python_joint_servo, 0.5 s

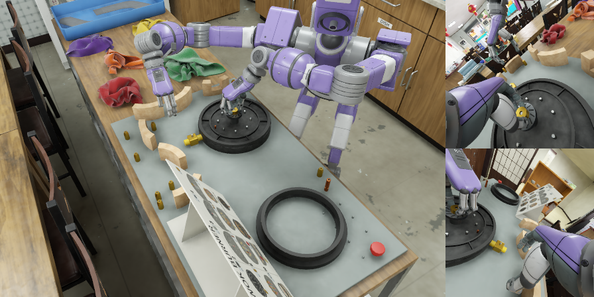R joints 86 82 -26 85 109 -86 -42, 481 -452 144, 0 0 -100, 71 71 0, 68, tips 15 5 124, 24 88 126, 6 88 125, -10 40 66. L joints 142 -10 -91 101 70 -69 71, 368 -256 103, -1 1 -100, -67 75 1, 18, tips 16 -30 124, 24 -63 125, 6 -63 125, -10 -40 61. Torso joints 257. Base. Camera 1280 175 967, -61 -32 -73, -43 90 -4
right.servo_j([1.496, 1.440, -0.449, 1.490, 1.894, -1.504, -0.731])
right.gripper.move(0.068)
right.move_thumb(0.015, 0.005, 0.124)
right.move_index(0.024, 0.088, 0.126)
right.move_middle(0.006, 0.088, 0.125)
right.move_ring(-0.010, 0.040, 0.066)
left.servo_j([2.486, -0.179, -1.589, 1.769, 1.226, -1.197, 1.238])
left.gripper.move(0.018)
left.move_thumb(0.016, -0.030, 0.124)
left.move_index(0.024, -0.063, 0.125)
left.move_middle(0.006, -0.063, 0.125)
left.move_ring(-0.010, -0.040, 0.061)
torso.move(0.257)
base.move(0.000, 0.000, 0.000)

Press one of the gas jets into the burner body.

right.servo_j([1.496, 1.441, -0.448, 1.491, 1.895, -1.504, -0.731])
right.move_thumb(0.015, 0.006, 0.124)
right.move_ring(-0.010, 0.041, 0.065)
left.servo_j([2.319, -0.103, -1.499, 1.581, 1.671, -1.003, 0.015])
left.gripper.move(0.003)
left.move_thumb(0.017, -0.061, 0.111)
left.move_index(0.021, -0.049, 0.120)
left.move_middle(0.005, -0.051, 0.120)
left.move_ring(-0.010, -0.042, 0.057)
